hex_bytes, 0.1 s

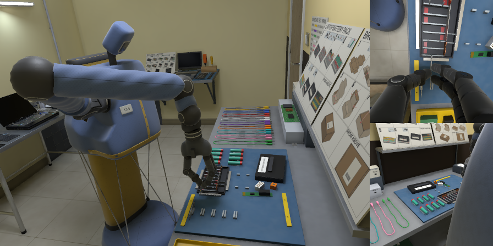R 6 565 846, 8 100 -3, 96 -9 -25, 0, tips 0 -11 176, 15 8 178, -15 9 178. Base. Camera 1454, -4 36 93, 99 10 0

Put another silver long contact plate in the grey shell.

9387C97F6800800800FFF800800800800800800800800800800800800
